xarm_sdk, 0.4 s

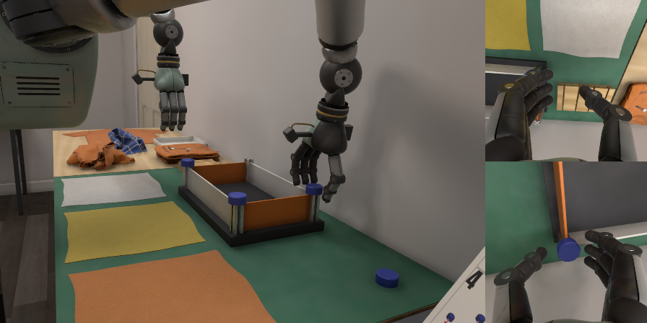R 549 -182 102, 1 20 -98, 0 98 20, 57, tips 0 -39 145, 23 36 147, 0 36 146, -23 36 147. L 345 214 185, 0 0 -100, 0 100 0, 39, tips 0 29 145, 23 -27 147, 0 -28 147, -23 -27 146. Base. Camera 66 -795 330, 44 87 -23, 90 -44 4
right.set_servo_cartesian([549.1, -182.3, 102.1, 168.5, 0.5, -179.9])
right.set_gripper_position(385)
right.move_thumb(0.0, -39.0, 145.0)
right.move_index(23.0, 36.1, 146.6)
right.move_middle(0.0, 35.9, 146.5)
right.move_ring(-23.0, 35.9, 146.7)
left.set_servo_cartesian([344.9, 213.9, 185.4, 179.7, 0.0, -179.7])
left.set_gripper_position(266)
left.move_thumb(0.0, 29.1, 145.0)
left.move_index(23.0, -27.5, 146.8)
left.move_middle(0.0, -28.0, 146.9)
left.move_ring(-23.0, -27.3, 146.3)
base.move(0.0, 0.0, 0.0)

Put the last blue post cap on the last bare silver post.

right.set_servo_cartesian([549.5, -183.5, 113.3, 168.5, 0.5, -179.9])
right.set_gripper_position(374)
right.move_thumb(0.0, -37.3, 145.0)
right.move_index(23.0, 36.3, 147.1)
right.move_middle(0.0, 35.5, 146.7)
right.move_ring(-23.0, 35.5, 146.7)
left.set_servo_cartesian([344.9, 213.8, 185.4, 179.7, 0.0, -179.7])
left.set_gripper_position(269)
left.move_thumb(0.0, 29.5, 145.1)
left.move_index(23.0, -27.6, 146.8)
left.move_middle(0.0, -28.1, 146.8)
left.move_ring(-23.0, -27.4, 146.3)
base.move(0.0, 0.1, 0.0)
